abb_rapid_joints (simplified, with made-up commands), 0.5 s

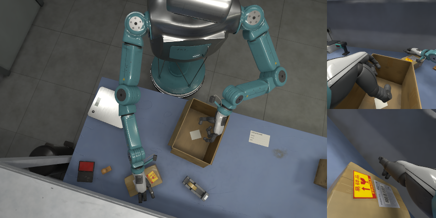R joints 80 18 -56 32 31 -21 29, 845 -280 71, 41 -1 -91, 91 -2 41, 0, tips 64 96 80, 23 81 105, 4 84 111. L joints 72 33 -57 119 33 -71 96, 584 21 214, 12 -66 -74, -98 -17 0, 38, tips 15 -11 114, 15 -84 115, 6 -44 73. Torso joints 128. Camera 665 -159 1128, -21 1 -98, 7 100 -1
T_ROB_R: MoveAbsJ [80.5,18.0,-56.3,31.8,31.0,-20.8,28.5], v10, fine, tool0;
T_ROB_R: g_MoveTo 0.0;
T_ROB_R: Set_thumb [64.2,95.6,79.5];
T_ROB_R: Set_index [23.0,80.5,104.8];
T_ROB_R: Set_middle [4.4,84.5,110.9];
T_ROB_L: MoveAbsJ [71.8,32.7,-56.9,119.3,33.4,-71.4,96.3], v10, fine, tool0;
T_ROB_L: g_MoveTo 37.8;
T_ROB_L: Set_thumb [15.4,-10.9,114.0];
T_ROB_L: Set_index [15.0,-83.9,115.4];
T_ROB_L: Set_middle [6.0,-43.6,72.9];
Set_torso [128.3];

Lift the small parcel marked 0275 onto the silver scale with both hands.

T_ROB_R: MoveAbsJ [79.8,16.4,-56.4,27.8,31.5,-17.6,27.5], v40, fine, tool0;
T_ROB_R: Set_thumb [64.4,95.4,79.6];
T_ROB_R: Set_index [23.1,80.4,104.8];
T_ROB_R: Set_middle [4.3,84.3,110.9];
T_ROB_L: MoveAbsJ [73.3,32.1,-56.0,121.1,34.7,-74.3,97.0], v20, fine, tool0;
T_ROB_L: g_MoveTo 38.8;
T_ROB_L: Set_thumb [15.4,-10.6,114.4];
T_ROB_L: Set_index [15.1,-83.8,115.7];
T_ROB_L: Set_middle [6.0,-43.6,74.2];
